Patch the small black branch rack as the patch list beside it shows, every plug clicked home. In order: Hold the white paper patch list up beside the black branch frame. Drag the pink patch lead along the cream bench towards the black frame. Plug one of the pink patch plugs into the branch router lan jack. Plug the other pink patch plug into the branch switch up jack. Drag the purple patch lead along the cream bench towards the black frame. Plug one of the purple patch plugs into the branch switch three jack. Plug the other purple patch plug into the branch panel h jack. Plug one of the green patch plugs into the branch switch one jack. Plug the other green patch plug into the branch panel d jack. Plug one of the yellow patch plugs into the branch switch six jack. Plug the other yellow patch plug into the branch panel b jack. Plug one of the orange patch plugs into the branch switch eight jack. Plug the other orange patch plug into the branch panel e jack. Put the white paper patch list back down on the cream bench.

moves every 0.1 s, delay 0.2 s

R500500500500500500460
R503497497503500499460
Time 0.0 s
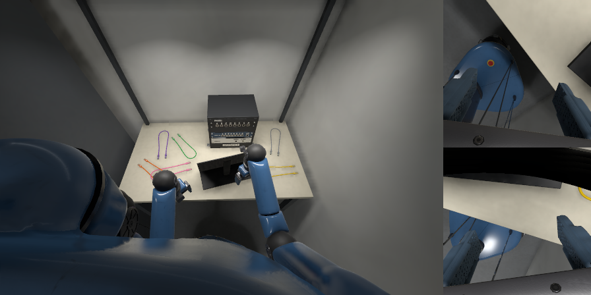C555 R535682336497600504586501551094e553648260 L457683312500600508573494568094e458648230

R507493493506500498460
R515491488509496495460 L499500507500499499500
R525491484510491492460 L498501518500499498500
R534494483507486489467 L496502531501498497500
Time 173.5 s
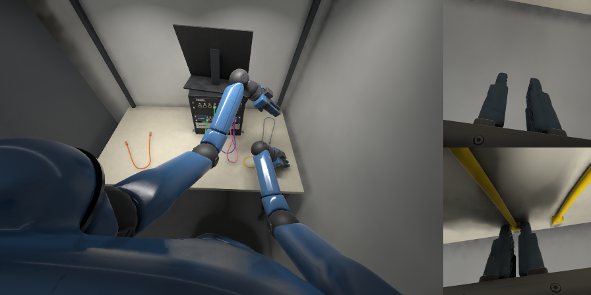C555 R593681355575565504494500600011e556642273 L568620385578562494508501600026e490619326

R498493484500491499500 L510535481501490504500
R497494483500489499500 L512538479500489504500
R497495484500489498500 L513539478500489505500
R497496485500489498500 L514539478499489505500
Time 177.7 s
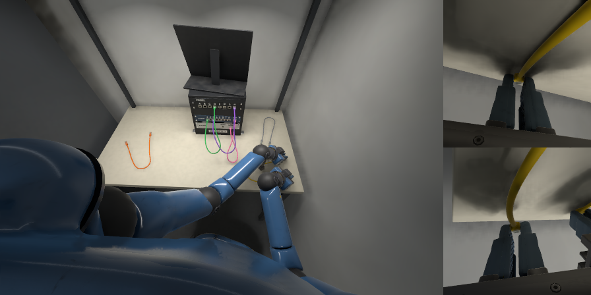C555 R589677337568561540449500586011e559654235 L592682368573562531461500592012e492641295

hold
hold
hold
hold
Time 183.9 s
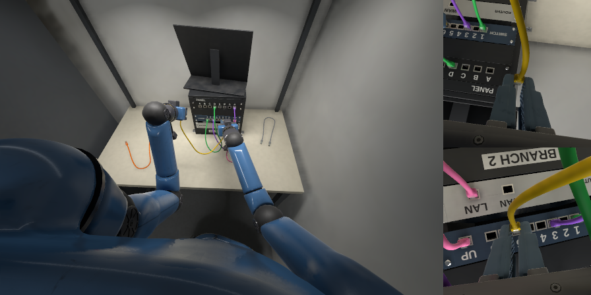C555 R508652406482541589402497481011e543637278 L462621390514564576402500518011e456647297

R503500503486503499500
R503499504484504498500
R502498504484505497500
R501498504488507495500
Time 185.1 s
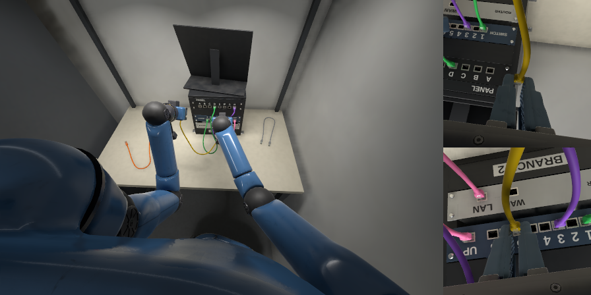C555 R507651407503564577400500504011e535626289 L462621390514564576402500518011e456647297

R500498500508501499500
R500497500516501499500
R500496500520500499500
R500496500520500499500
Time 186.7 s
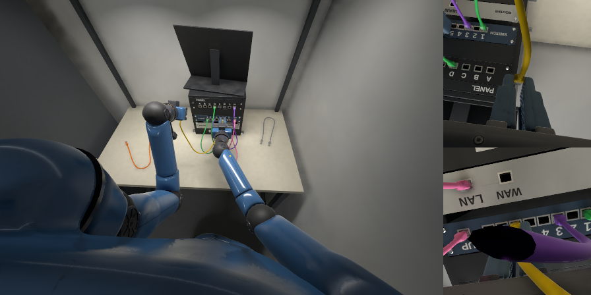C555 R507650409504514599400500504011e537636278 L462621390514564576402500518011e456647297

R501500500
R501500496
R500500495
hold
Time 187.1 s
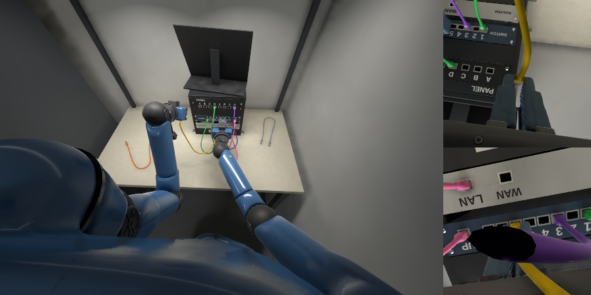C555 R507650407504514599400500504011e538636276 L462621389514564576402500518011e456647296

hold
hold
hold
R500500498500501500510
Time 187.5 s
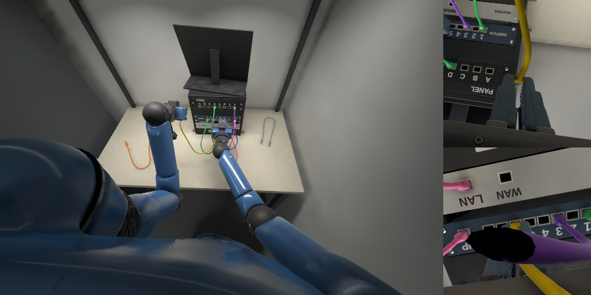C555 R507650407504514599400500504011e537636276 L462621389514564576402500518011e456647296

R501500499499501500507
R501499497
R500498492497500500500
R499498483493500500500
R499495475489500500500
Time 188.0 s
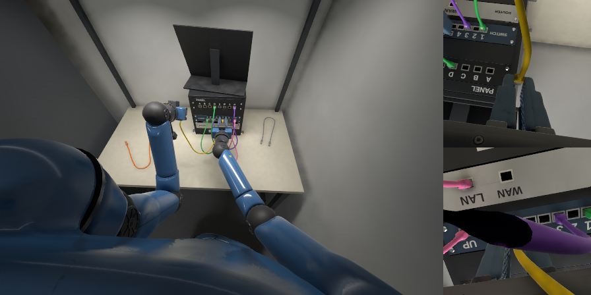C555 R507649406505516599400500505021e538637276 L462621390514564576402500518011e456647297

R499491467484500501500
R498486462481500501510
R498479462482500501508
R499472466484500501500 L500500500
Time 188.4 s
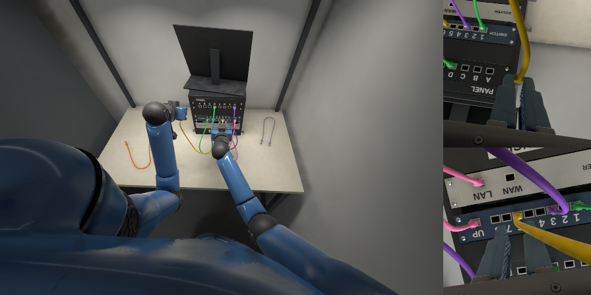C555 R506646395504535594400500505018e539641269 L462621390514564576402500518011e456647297

R505464475487499500500 L502500501
R513459483491498500500 L504500501
R524458488495496500500 L507500502501500499500
R534461490498494500500 L511500502502500499500
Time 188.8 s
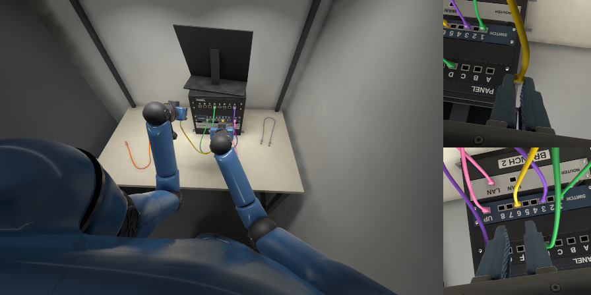C555 R507633381502554584400500502026e538640271 L462621390514564576402500518011e456647297

R540469490499492500500 L515500503503500499500
R544481489498490500500 L517500504503500499500
R544499488498488500500 L520500505503500499500
R542514489498486499500 L522500506503501498500
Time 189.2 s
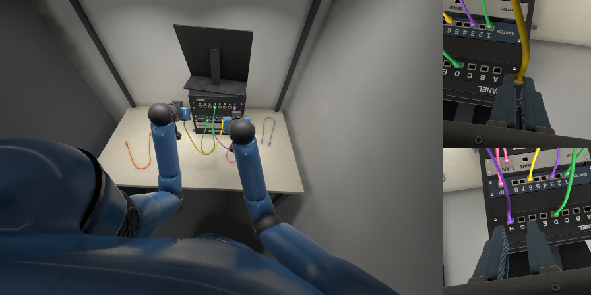C555 R525617375491558581401500489026e546640274 L468621391515561578402501518011e458648295

R540524489498485499500 L524501507504501498500
R536526489498485500500 L525502507504500498500
R528519491498488500500 L522503505503500499500
R520509493498492499500 L516502504503501499500
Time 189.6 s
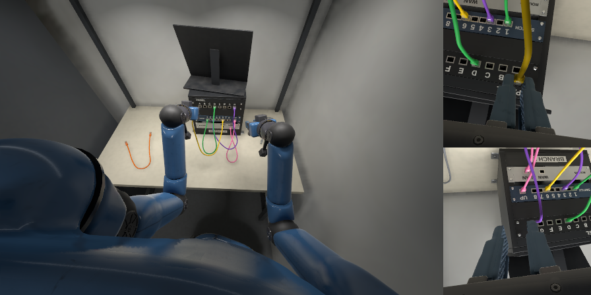C555 R541625371476560576405500469026e559645267 L478622394517557581402502518011e462648294

R509503496499495499500 L508501502
hold
hold
hold
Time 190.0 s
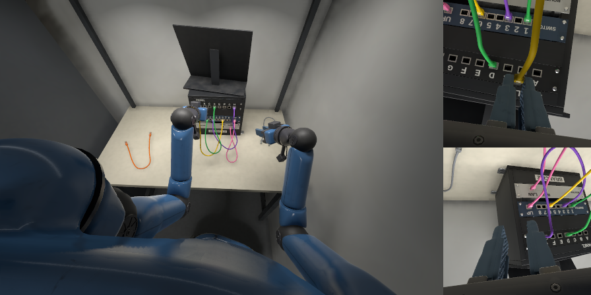C555 R548629368467561572409500459026e562645266 L483622396518554583402503519011e463648293

hold
R501500500
L500500500
hold
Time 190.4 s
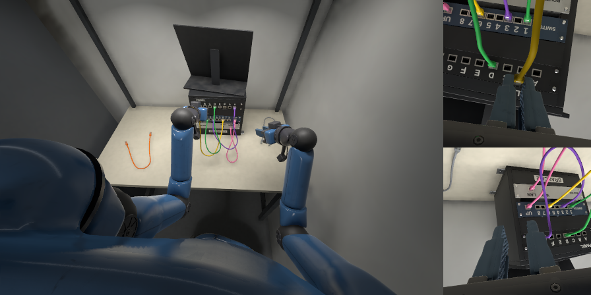C555 R548629368468561572409500459026e563645266 L483622395518554583402503519011e463648293

hold
hold
hold
hold
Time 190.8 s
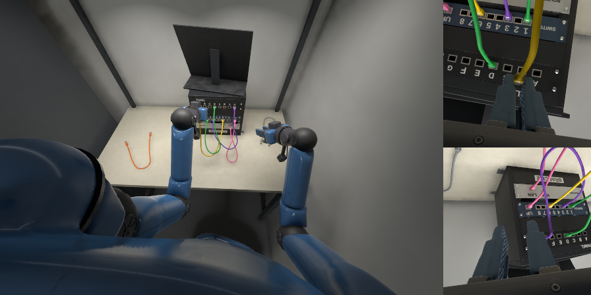C555 R548629368468561572409500459026e563645266 L483623396518554582402503519011e463648293

L500506507504502499500
L500512514508505498500
L499513515509505498500
L499511513508505498500
L500507511505503499500
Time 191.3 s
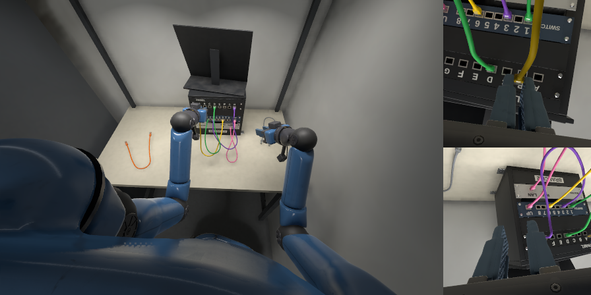C555 R548629368468562572409500459026e563645266 L483627400523546586403503525011e461650288

L501503509
L501500508
L500499508
L500500506
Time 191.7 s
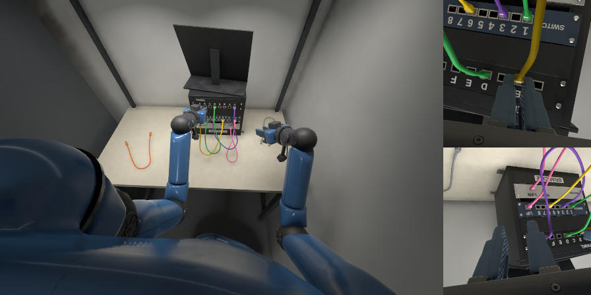C555 R548629368468561572409500459026e563645266 L484629405526542587404503528011e461650289

L500500503
L499500502
L497501502
L496501502
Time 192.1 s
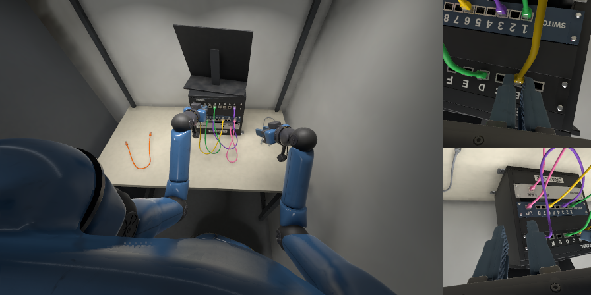C555 R548629369468561572409500459026e563645267 L484629407526542587404503528011e461650290

L497501502498500501500
L498500502492499501500
L498499503486497502500
L499499503484496503500
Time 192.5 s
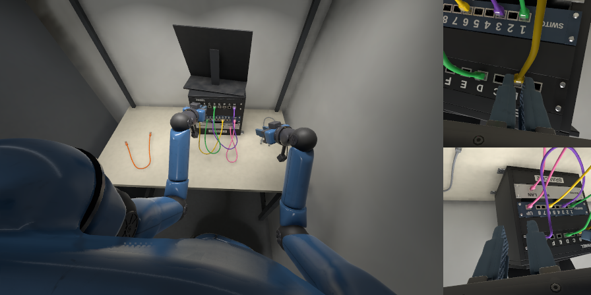C555 R548629369468561572409500459026e562645267 L483629407526547584404504528011e460649293

L499498504485495504500
L500498504490493505500
L501498503496491506500
L502499503500491506500
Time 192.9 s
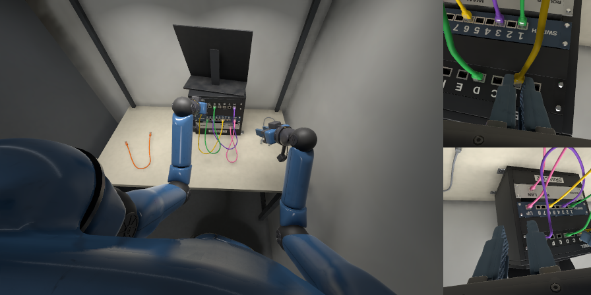C555 R548629369468561572409500459026e562645267 L483629407517566573402503520011e464643305

L502499503502492505500
L502499501503493500500
L502499500504495496500
L501499500502498496500
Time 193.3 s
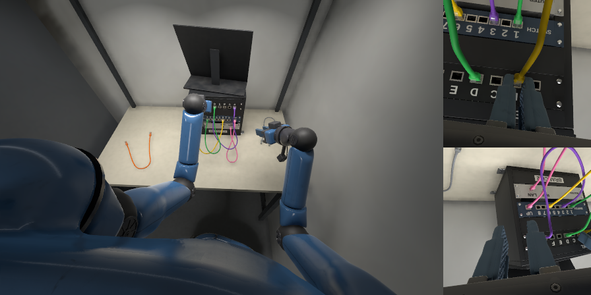C555 R548629368468561572409500459026e562645266 L484628408503565576400497507011e468643305

hold
hold
L501497500509500499500
L501497500518500499500
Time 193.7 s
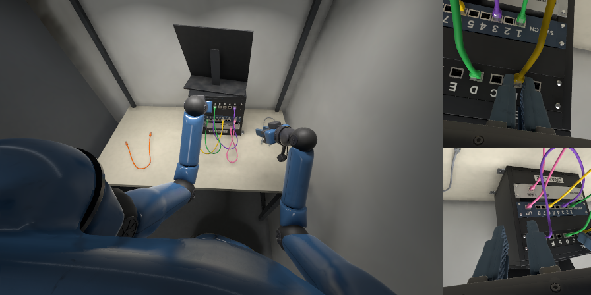C555 R548629368468562572409500459026e563645266 L484628408504563578400500505011e468643304

L501497499521500499500
L501496499520500499500
L501495499520500499500
L501496499520500499500
